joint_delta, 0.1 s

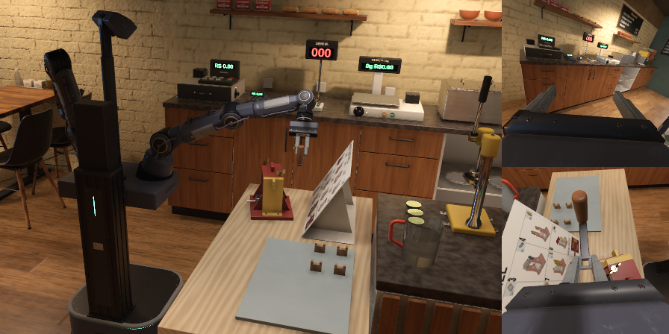R joints 92 44 25 11 116 -101 78, -72 -819 274, -64 -5 -76, -8 100 0, 23. L joints 47 -17 -2 150 84 73 39, 326 203 267, 82 -57 -7, -56 -82 11, 110. Torso joints 481. Base. Camera -1825 -1023 886, 91 21 -36, 23 -97 3

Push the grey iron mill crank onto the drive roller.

R511480508540507511507477 L500501499500500501499500 B500500500
